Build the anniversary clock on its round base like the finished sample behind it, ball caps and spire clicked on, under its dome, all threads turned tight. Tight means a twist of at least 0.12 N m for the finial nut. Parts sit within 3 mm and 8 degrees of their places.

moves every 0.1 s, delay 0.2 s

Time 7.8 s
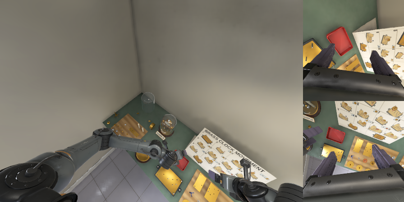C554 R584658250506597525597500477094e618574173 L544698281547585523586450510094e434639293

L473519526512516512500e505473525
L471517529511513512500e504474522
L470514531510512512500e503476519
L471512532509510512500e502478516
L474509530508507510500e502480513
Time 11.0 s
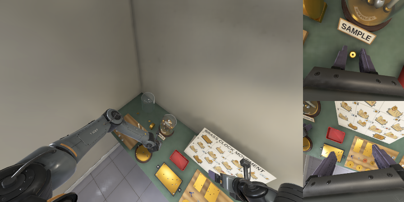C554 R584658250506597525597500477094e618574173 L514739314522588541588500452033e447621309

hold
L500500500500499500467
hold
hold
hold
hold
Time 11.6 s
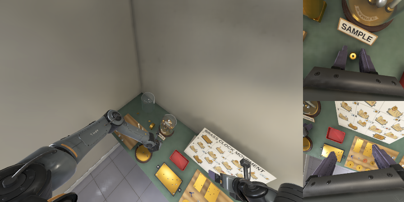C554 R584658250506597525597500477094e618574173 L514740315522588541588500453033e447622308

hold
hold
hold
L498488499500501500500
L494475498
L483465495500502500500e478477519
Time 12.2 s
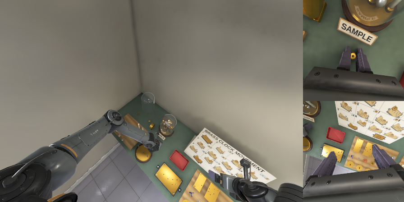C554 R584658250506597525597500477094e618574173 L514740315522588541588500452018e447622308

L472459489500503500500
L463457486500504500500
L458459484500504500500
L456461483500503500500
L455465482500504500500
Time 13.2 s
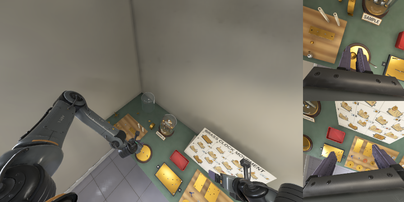C554 R584658250506597525597500477094e618574173 L477703301528588538582500442018e406598319

hold
hold
hold
hold
L500503499
L500506499501500500500e499507497
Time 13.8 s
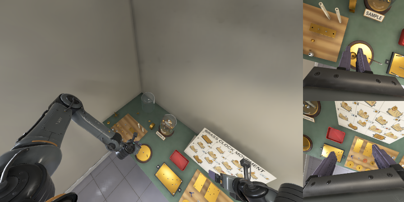C554 R584658250506597525597500477094e618574173 L476706300528588538581500441018e401600316

L500508499e497509495
L499507499e498507496
L500504500e499503498
hold
hold
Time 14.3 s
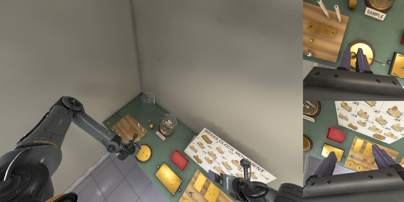C554 R584658250506597525597500477094e618574173 L476710300528588539581500441018e401603315

hold
L500511500e501508497
L500522500e502516493
L501527500
L500527501
L500528500
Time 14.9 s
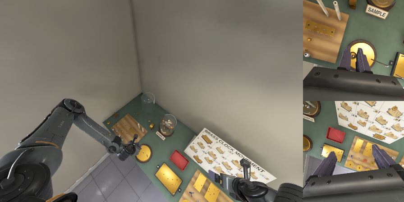C554 R584658250506597525597500477094e618574173 L476715300528588538581500441018e401607313

L500528500
L500527500
L500525500
L500519500
L500512500
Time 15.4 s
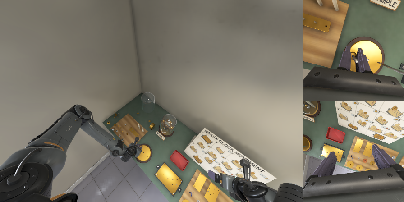C554 R584658250506597525597500477094e618574173 L476730300528588539581500441018e408616311

L500506500
hold
hold
L500501500500500500510
hold
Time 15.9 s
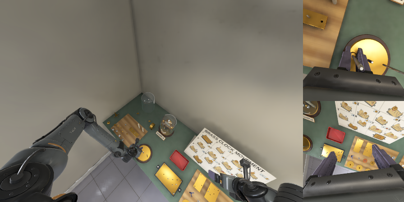C554 R584658250506597525597500477094e618574173 L476736300528588539581500441018e410619309

hold
hold
hold
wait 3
L495489496
L491476490500500500505e479491500
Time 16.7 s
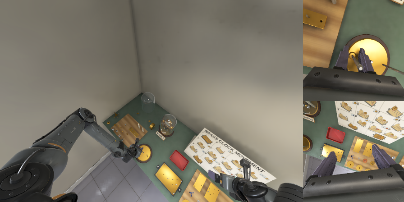C554 R584658250506597525597500477094e618574173 L476736300528588538581500441028e410619309

L489467486e474487499
L486463486500499500500
L476462499499492501500
L462467514498484501500
L454479530498481501500
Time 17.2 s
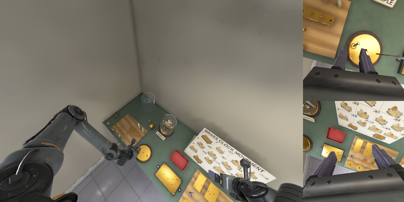C554 R585658250506597525597500477094e618574173 L470721294527588538582499443033e401613310

L451492540498480501500
L451501545498480501500
L451507546499480501500
L452510546500481500500
L453512546500482500500e494490499
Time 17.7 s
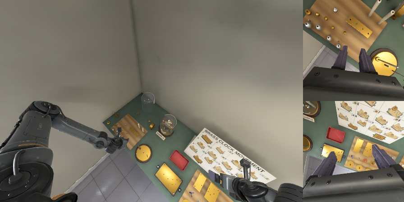C554 R584658250506597525597500477094e618574173 L445714314511590542597500476033e381598305

L454514547501482501500
L457516548502481501500
L458520545502481501500
L463522541502483500500
L475521531502487500500
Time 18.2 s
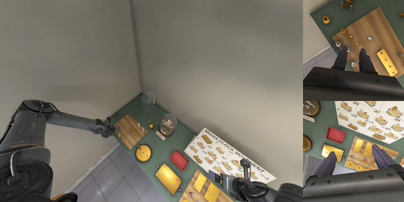C554 R584658250506597525597500477094e618574173 L420722340495589545599500512033e378594304

L486519519501492500500
L495511509
L499503502
hold
hold
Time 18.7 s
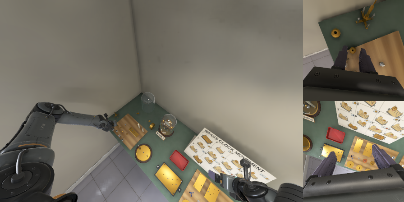C554 R584658250506597525597500477094e618574173 L410731352487588545596500528033e383601306

hold
hold
L498510504
L497518508
L498518508
L499512506
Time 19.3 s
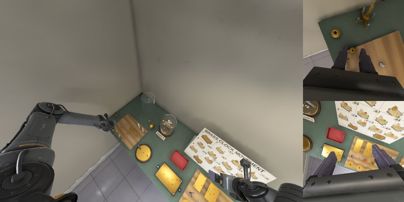C554 R584658250506597525597500477094e618574173 L410733353487588545596500528033e384602306

L499506503
hold
hold
L500500500500500500467
L500500500
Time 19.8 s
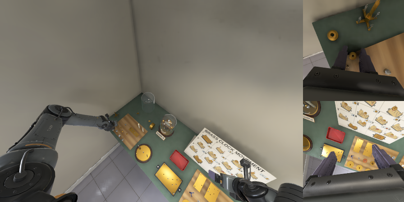C554 R584658250506597525597500477094e618574173 L409738355487588545596500528033e388607306

hold
hold
hold
hold
hold
hold
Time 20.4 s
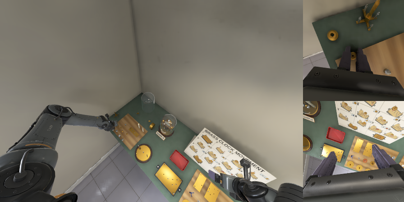C554 R584658250506597525597500477094e618574173 L409738355487588545596500528018e388607306

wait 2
L504489497500502500500
L510477492499504500500
L521470483499507500500
L535469472499511500500e488479501
L542471464498512500500
L545473462499512500500
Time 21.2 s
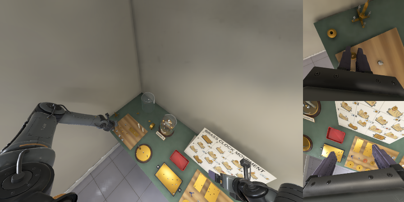C554 R584658250506597525597500477094e618574173 L414730351490589545598500522018e383601306

L546474461499511500500
L547476461499511500500
L548477462499511499500
L548479461500511499500e513505508
L548480460500512500500
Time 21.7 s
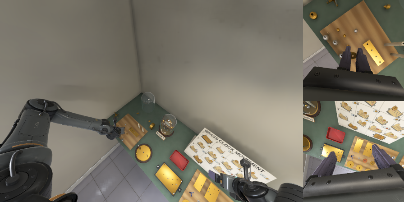C554 R584658250506597525597500477094e618574173 L438715330500590544600500500018e381596307

L548481460500512500500
L547483460500511500500
L548484459500511499500
L550487459501512499500
L549491459501512500500e544544495
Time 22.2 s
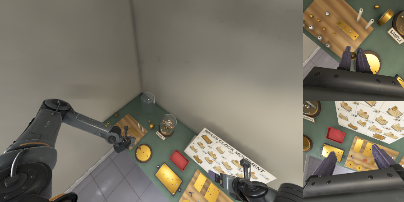C554 R584658250506597525597500477094e618574173 L464704308510590543598500478018e392603311

L547500461501513500500
L542509466502513500500
L525516478501509500500
L510518491500505499500
L501511500
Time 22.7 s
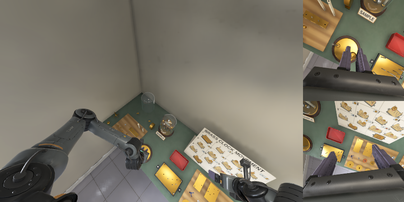C554 R584658250506597525597500477094e618574173 L490702287521588542590499456018e415621309

L500504501500500500500
hold
R500500500 L499500500
hold
hold
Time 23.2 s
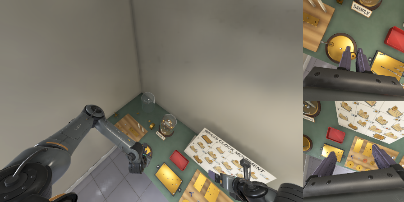C554 R584658250506597525597500477094e618574173 L492707284523588541588499452018e423618313

hold
L500503500
L500506500
L500507500
L500507500
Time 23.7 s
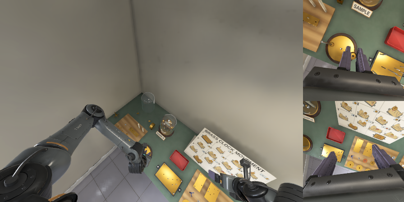C554 R584658250506597525597500477094e618574173 L492707285523588541588499452018e423617313

L500504500
hold
hold
L500511500
L500522500
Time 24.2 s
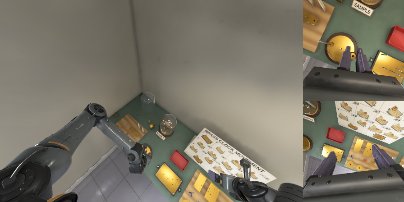C554 R584658250506597525597500477094e618574173 L492710285523588541588499452018e426616314

L501526500
L500527500
L500528500
L500528500
L500527500
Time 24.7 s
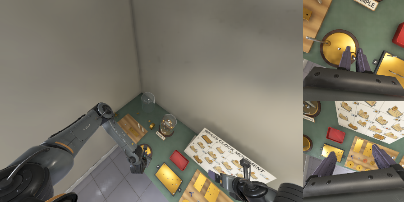C554 R584658250506597525597500477094e618574173 L492722285523588541588499452018e435616314

L500525500
L500519500
L500512500
L500506500
hold
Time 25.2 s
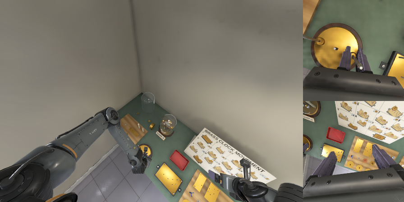C554 R584658250506597525597500477094e618574173 L492735285523588541588499452018e443620311

hold
L500500500501500500510
hold
hold
hold
hold
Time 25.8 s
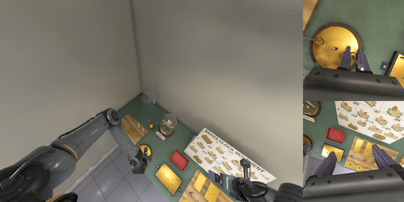C554 R584658250506597525597500477094e618574173 L492736285523588542588499452021e443621310

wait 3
L497489495
L494477489499500500514
L491468486
L489464485
L482459492
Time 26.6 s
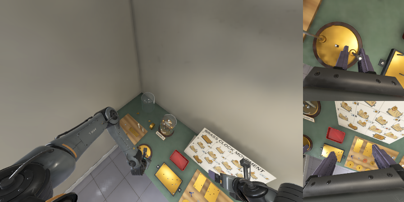C554 R584658250506597525597500477094e618574173 L491731282523588541588499452028e441619312

L473458503501498501500
L461470521500490502500
L452485533499482504500
L449496541499478505500e429499481
L448503543501476505500e442501477
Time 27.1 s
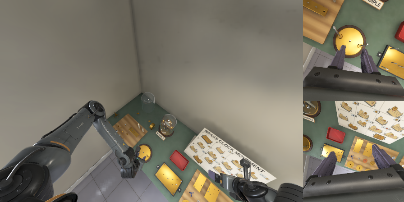C554 R584658250506597525597500477094e618574173 L478711282520589542591500458042e421612316

L451507546502476505500e457503477
L450510545503475505500e470504481
L452511545505475505500
L453513545506475505500
L454515545507475505500
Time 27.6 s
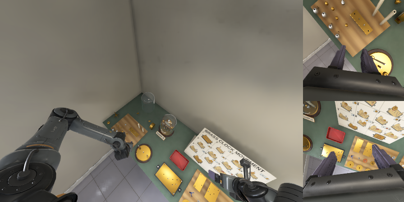C554 R584658250506597525597500477094e618574173 L453712303494589546600508496042e392613305

L454515544508475505500
L455516543509476505500
L455517543510476506500
L456518543512476506500
L457518542514476506500
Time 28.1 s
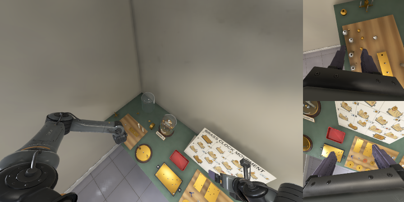C554 R584658250506597525597500477094e618574173 L425720330461580546587514548042e390616302

L457519541515477506500
L460519537516479506500
L470516527513485505500
L481512516508491503500
L491507508504496501500
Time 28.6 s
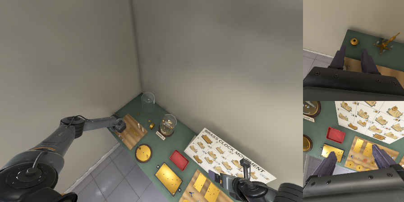C554 R584658250506597525597500477094e618574173 L401731353433562540555505583042e402625301

hold
hold
hold
hold
hold
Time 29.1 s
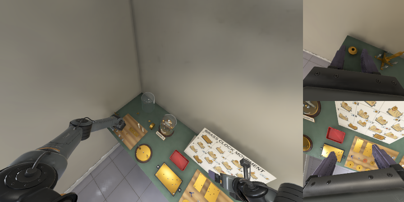C554 R584658250506597525597500477094e618574173 L396734357428557539547500588042e408629300

L493506504
L486512507
L486511507
L491508505
L495504503
hold
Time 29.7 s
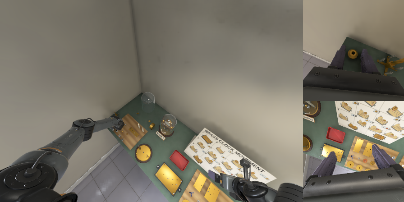C554 R584658250506597525597500477094e618574173 L391738359428557539548500588042e411630300

hold
L500500500500500500460
L500500500500500500460
L500500500500500500460
hold
L500500500500500500462
hold
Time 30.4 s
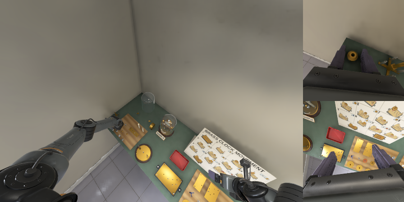C554 R584658250506597525597500477094e618574173 L390739360428557539548500588038e412631299

hold
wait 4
L503491499498504499500
L508481497495509497500e468476511
L515476491492515495500e462466513
L526477483489520494500
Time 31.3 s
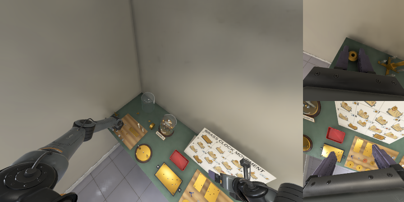C554 R584658250506597525597500477094e618574173 L390739360428558539548500588027e409629300

L535476475487524493500
L541475471487527493500
L545475468489529493500
L548476465490530493500
L549477464492530493500
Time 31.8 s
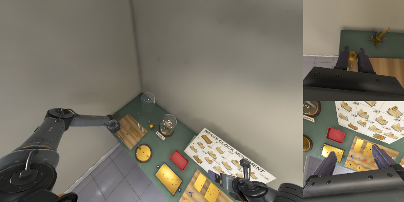C554 R584658250506597525597500477094e618574173 L406725350455574550580508560027e389610305

L550478465495531494500
L551479464497531494500
L551480464498531493500
L551481464500532493500
L552482464503533493500
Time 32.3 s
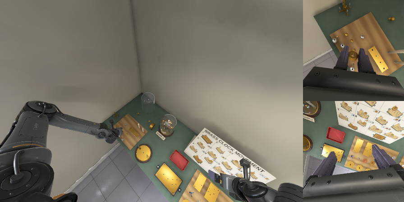C554 R584658250506597525597500477094e618574173 L432712330494584554600503507027e379596305

L554484463505533493500
L553487462507533492500
L552491462509532491500e512524499
L551495462511532491500
L548505464513531491500e518533495
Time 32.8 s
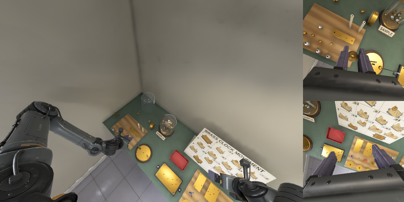C554 R584658250506597525597500477094e618574173 L460703310536579549585492448027e380599305

L542518469515530490500e521537492
L529529476513523491500
L514535488508513494500
L504535497503506498500
L501530500
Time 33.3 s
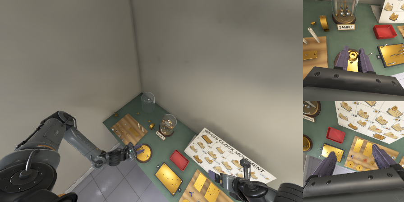C554 R584658250506597525597500477094e618574173 L483709292572560536545499411027e390616302

L500524500
L499519500500500500500
L499513500
hold
hold
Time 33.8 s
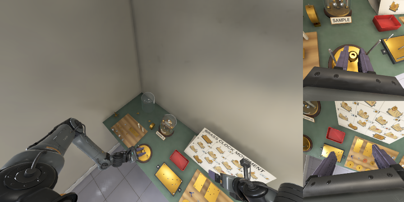C554 R584658250506597525597500477094e618574173 L485724291575557533540500408027e397626298

hold
hold
hold
L500503500
L500506500
L500508499
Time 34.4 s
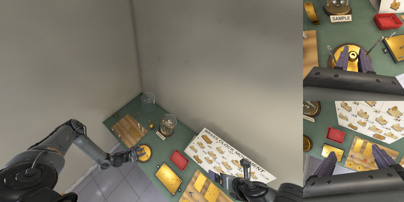C554 R584658250506597525597500477094e618574173 L485726291575557533540500409027e398627297

L500507499
L500504500
hold
hold
L500507500
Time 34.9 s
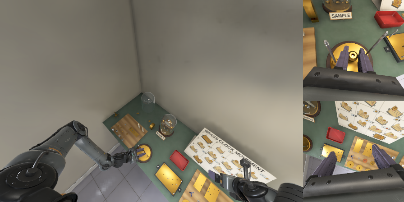C554 R584658250506597525597500477094e618574173 L485729291575557533540500408027e399629296

L500514500
L500514500
L500510500
hold
hold
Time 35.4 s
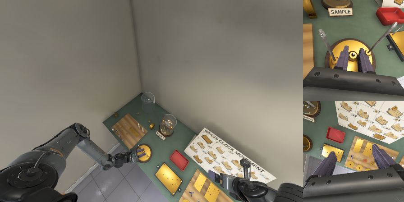C554 R584658250506597525597500477094e618574173 L485734291575557533540500408027e401631294

Le503499502
hold
hold
L500500500500500500510
hold
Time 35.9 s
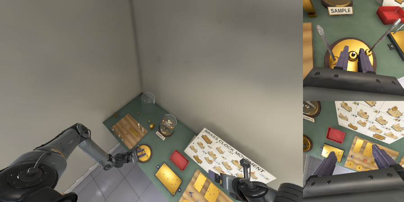C554 R584658250506597525597500477094e618574173 L485735291575557533540500408027e402632294

hold
hold
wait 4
L490493495
L479485492500499500485
L469480492499497501500
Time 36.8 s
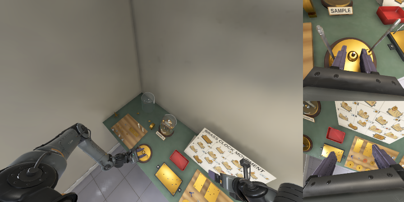C554 R584658250506597525597500477094e618574173 L485735291575557533540500408037e402632294

L466478498498495502500
L460480516497490503500
L455483535496485503500e473470507
L454487545495483503500e475468508
L455489548496484503500e477468506
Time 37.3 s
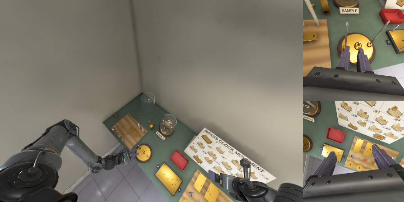C554 R584658250506597525597500477094e618574173 L468725291570561538548499413022e389622296

L455491549497484503500
L456492550497484503500
L457493550497484503500
L457493551498484503500
L458494552499484502500
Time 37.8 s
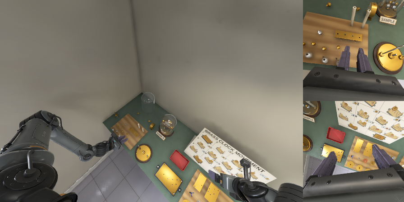C554 R584658250506597525597500477094e618574173 L443718317552567552573497432022e377605298

L459495551499484502500
L459496552499484502500
L460497552499484501500e500491504
L462500552500483501500e505498506
L467503550501483502500e508504507
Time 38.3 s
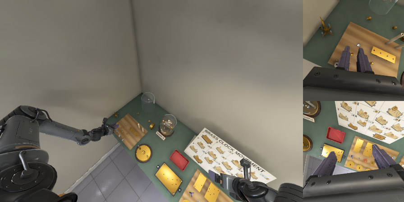C554 R584658250506597525597500477094e618574173 L420715346532571563590498457022e371595298

L479508537501487501500
L491511524500492501500
L497508511500496501500
hold
hold
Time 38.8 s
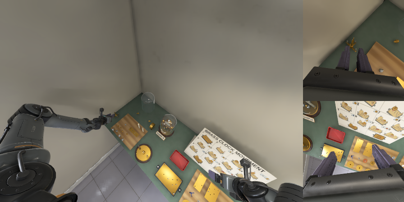C554 R584658250506597525597500477094e618574173 L406718369514571569598500481022e376598301

hold
hold
L500501500
L501505504
L502512511
L504517516
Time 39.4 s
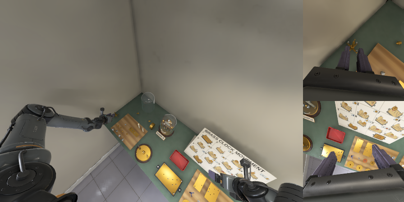C554 R584658250506597525597500477094e618574173 L406719369512571570598500482022e376598302

L504519518
L503518517
L502515515
L502512511
L502509509
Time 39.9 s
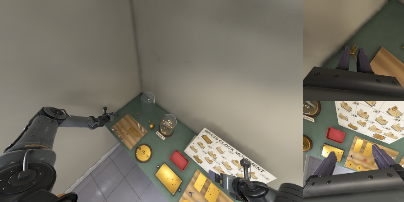C554 R584658250506597525597500477094e618574173 L408727378513570570598500482022e385608303

L501506506
hold
hold
L500500500500500500478
hold
